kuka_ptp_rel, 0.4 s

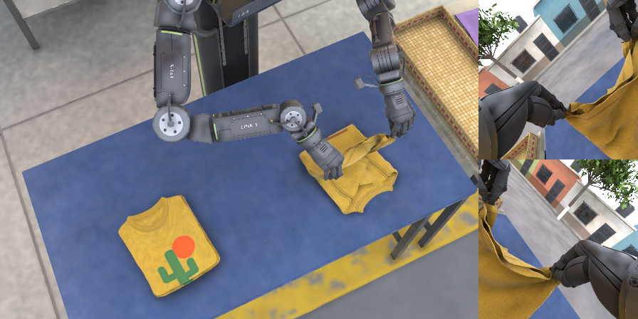R joints 50 36 -70 108 15 -62 61, 563 -62 944, 27 9 -96, 93 24 29, 0, tips 10 38 103, 18 41 105, 1 45 106, -10 38 102, -24 39 92. L joints 21 29 -30 112 14 -65 29, 558 137 942, 28 -8 -96, -94 19 -29, 0, tips 12 -39 104, 19 -44 106, 4 -43 106, -11 -39 102, -23 -40 92. Torso joints 779. Base. Camera 975 -553 2268, -39 20 -90, 53 85 -4

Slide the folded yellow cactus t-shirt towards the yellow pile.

R: PTP_REL {A1 -1.97, A2 -3.77, A3 -0.04, A4 -11.12, A5 -3.90, A6 8.46, A7 0.04}
L: PTP_REL {A1 1.06, A2 -3.10, A3 -1.04, A4 -11.19, A5 -2.48, A6 9.69, A7 -1.21}
